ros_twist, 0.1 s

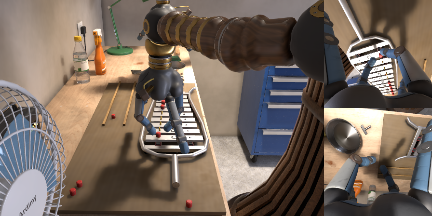R 547 -334 179, 0 0 -100, 65 76 0, 23, tips 0 -21 179, 143 0 160, 0 21 179, -145 0 158. L 549 224 89, 1 1 -100, 90 44 1, 24, tips 0 22 179, 143 0 160, 0 -22 179, -143 0 160. Base. Camera 534 932 499, 1 -90 -44, -100 -1 0

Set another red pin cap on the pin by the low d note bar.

right_twist: {linear: {x: 0.000, y: 0.000, z: 0.000}, angular: {x: 0.00, y: 0.00, z: 0.00}}
right_gripper: {position: 0.023}
right_thumb: {thumb_x: 0.000, thumb_y: 0.000, thumb_z: 0.000}
right_index: {index_x: 0.000, index_y: 0.000, index_z: 0.000}
right_middle: {middle_x: 0.000, middle_y: 0.000, middle_z: 0.000}
right_ring: {ring_x: 0.000, ring_y: 0.000, ring_z: 0.000}
left_twist: {linear: {x: -0.053, y: 0.183, z: 0.023}, angular: {x: 0.00, y: 0.00, z: 0.00}}
left_gripper: {position: 0.024}
left_thumb: {thumb_x: 0.000, thumb_y: 0.000, thumb_z: 0.000}
left_index: {index_x: -0.011, index_y: 0.000, index_z: 0.003}
left_middle: {middle_x: 0.000, middle_y: 0.000, middle_z: 0.000}
left_ring: {ring_x: -0.008, ring_y: 0.000, ring_z: -0.016}
cmd_vel: {linear: {x: 0.000, y: 0.000}, angular: {z: 0.00}}
